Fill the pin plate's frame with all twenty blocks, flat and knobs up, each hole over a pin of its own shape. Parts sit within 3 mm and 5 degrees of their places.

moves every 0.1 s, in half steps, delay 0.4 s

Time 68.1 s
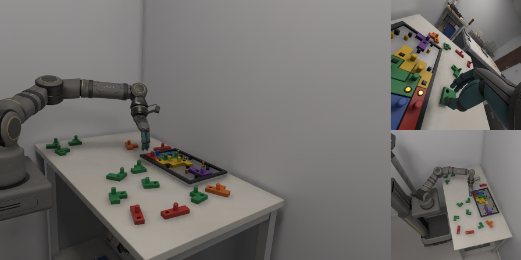C515 R457590518503600495524494403023t513522604i520557605m506557605e374542516

R489528474
R498516490497504500500
hold
hold
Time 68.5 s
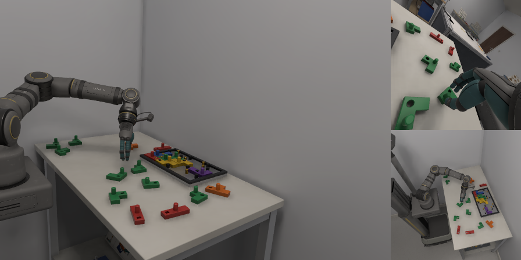C515 R446593497500600493496493400023t513522604i520557605m506557605e367541516

hold
R501516499501500501500t500503500i500497500m500497500
R501530499t500506500i500494500m500495500
R501534499
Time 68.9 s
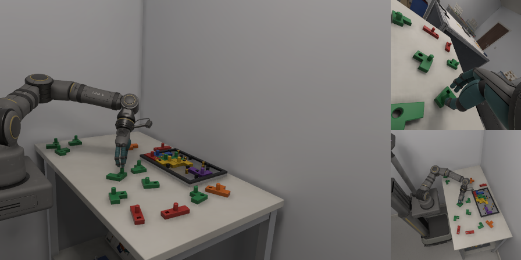C515 R445597494500600492492492401023t513522604i520557605m506557605e367542516

R501526499t500505500i500494500m500495500
R501514499t500504500i500494500m500495500
Rt500504500i500494500m500495500
Ri500494500m500495500
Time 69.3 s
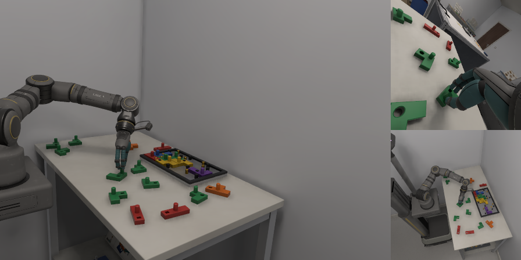C515 R445601494499600492492492401014t513526604i520553606m506553605e368544517

Rt500502499i500498499m499499499
Rt500506498i499497498m499497498
R501502501t500507497
Rt501508498i499497499m500496499
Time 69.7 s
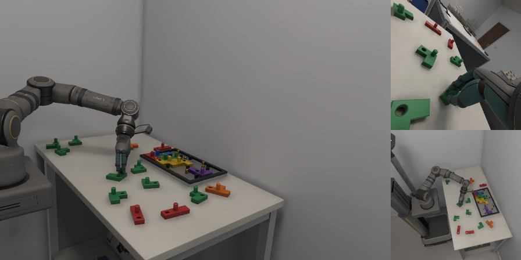C515 R445603494499600492491492401007t513528605i521547606m506549606e368544517

Ri499496499
hold
R501494499
R501466499
R501434499
